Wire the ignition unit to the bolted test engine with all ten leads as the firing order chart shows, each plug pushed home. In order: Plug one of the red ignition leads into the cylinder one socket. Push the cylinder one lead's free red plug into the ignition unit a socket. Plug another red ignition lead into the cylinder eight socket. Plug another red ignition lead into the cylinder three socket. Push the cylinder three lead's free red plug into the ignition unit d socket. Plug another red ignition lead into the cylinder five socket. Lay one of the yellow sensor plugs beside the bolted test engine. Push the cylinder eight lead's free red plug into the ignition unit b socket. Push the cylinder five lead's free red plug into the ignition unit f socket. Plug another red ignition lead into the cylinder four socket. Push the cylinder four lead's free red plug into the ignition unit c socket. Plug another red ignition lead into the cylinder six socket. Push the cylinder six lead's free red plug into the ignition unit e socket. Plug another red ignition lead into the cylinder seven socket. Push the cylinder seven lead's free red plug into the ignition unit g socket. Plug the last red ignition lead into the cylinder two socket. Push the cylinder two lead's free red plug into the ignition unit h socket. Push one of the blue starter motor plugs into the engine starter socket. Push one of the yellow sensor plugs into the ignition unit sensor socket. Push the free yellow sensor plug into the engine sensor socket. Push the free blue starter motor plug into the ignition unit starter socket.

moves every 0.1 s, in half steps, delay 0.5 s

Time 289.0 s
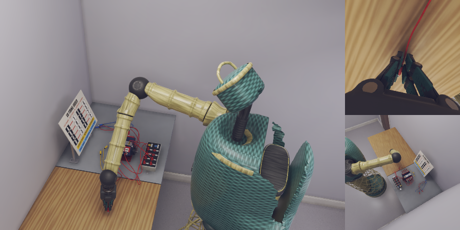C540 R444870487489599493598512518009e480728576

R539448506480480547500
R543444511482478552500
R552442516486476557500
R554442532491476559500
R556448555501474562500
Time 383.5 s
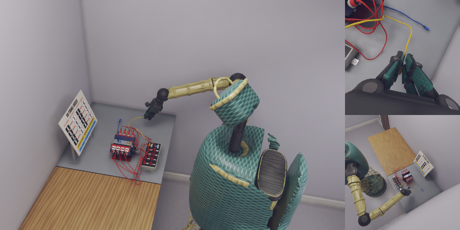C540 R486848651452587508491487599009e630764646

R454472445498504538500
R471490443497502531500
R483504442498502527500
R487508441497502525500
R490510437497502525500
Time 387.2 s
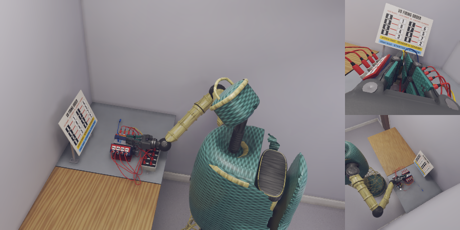C540 R459850592401499514514500599009e597789648

hold
hold
hold
hold
R502500499499500498510
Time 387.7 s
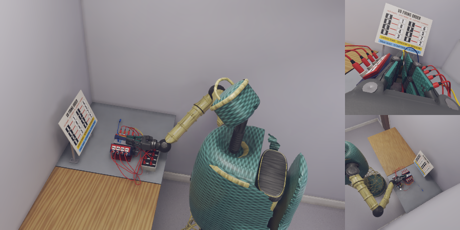C540 R459851592401499514514500599009e596789648

R502500499499500498507
hold
hold
hold
hold
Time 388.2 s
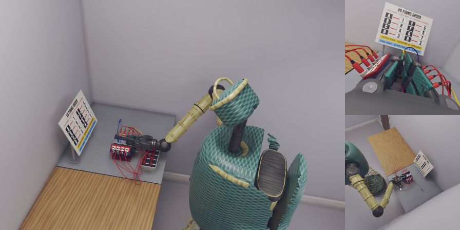C540 R459851592401500514514500599013e596789648

R506500498
R512496497
R524486495502500499500
R533470496503500497500
R531446496509500490500
R525424499514500481500
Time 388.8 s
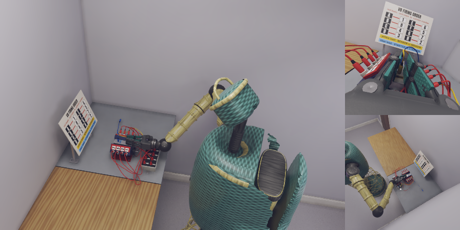C540 R459851592401500514514500599016e597788648

R511416506520498475500
R500416517526496468505
R488432529526492464500
R481454538525490464500
R477468546525490466500
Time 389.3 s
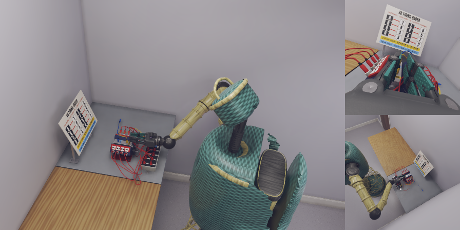C540 R466841591401507515514493599016e607780649

R475478555526488464506
R472490560526486464500
R468498566525486464500
R467500569524484463506
R467500569524480463500
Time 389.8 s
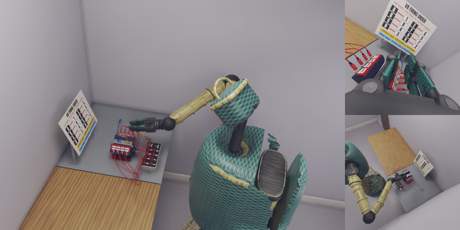C540 R463825600407534514502467594021e616768649

R468502566522480463500e464480506
R469502568522480463506
R467504573521476460500
R464504577520470458500
R463514579519468456506
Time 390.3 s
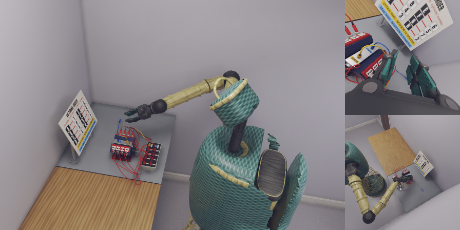C540 R455824618421561511474451583033e612761650

R462534582519464456500
R463556581516462455505e391488492
R467582573511464457500e385508487
R470598566508466460505
R472608560507464463500
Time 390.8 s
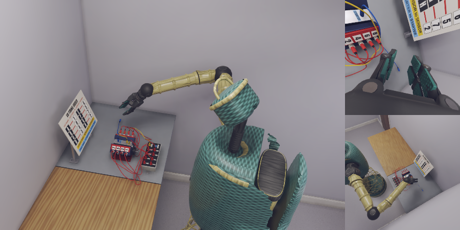C540 R446826639446584508438454563045e595754650

R475610557506466465504
R478608552505470468500
R483602543503474475500
R488590530502482482500
R496572517502490488500
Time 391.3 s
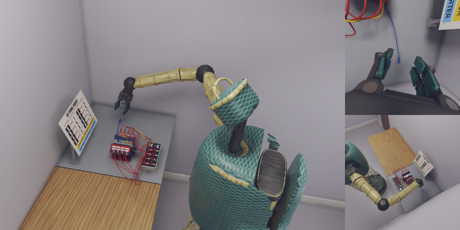C540 R438848658479598501408480532055e565756646

R498546507
R502526499504498499500
R502512499
hold
hold
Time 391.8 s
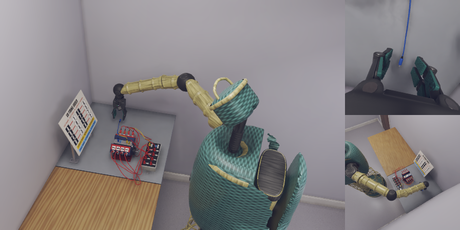C540 R433872669500600499401500512059e541768638

R501498497
R501500497500500500467
R501504497500502500500
R499510496
R499512496501504502500
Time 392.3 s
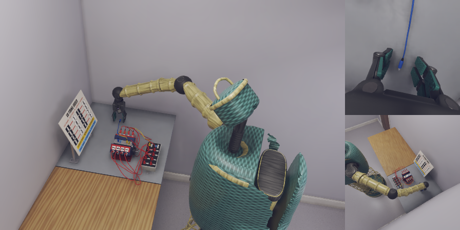C540 R433876669500600500401500511059e539770637

R499514496
R501516497
R501518497
R499518498
R499512498
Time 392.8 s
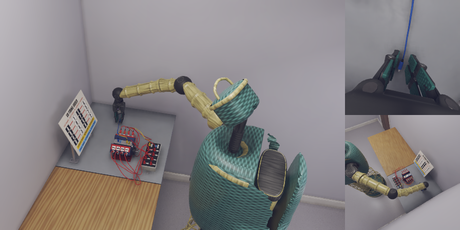C540 R433878668500600500401500513026e539771637

R499504498
R500504500500500500474
hold
hold
hold
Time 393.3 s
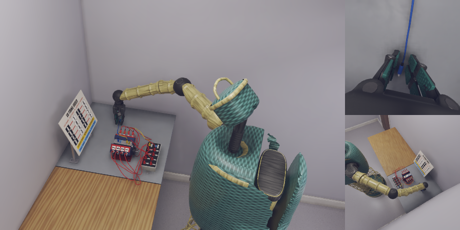C540 R433882668500600500401500514026e538773636

hold
hold
R499494498
R499482498
R499460496500502506500
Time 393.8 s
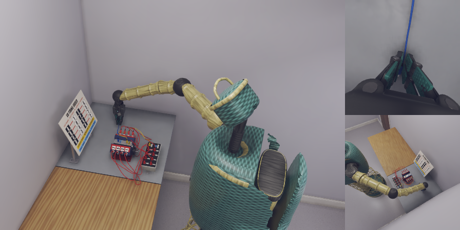C540 R433882668500600500401500514009e537773636

R499438492501502513500
R498414484503502525500
R492396475505504541500
R489384466505506556500e630460545
R490378459505506567500e647474541
R499378455502510570500e646488532
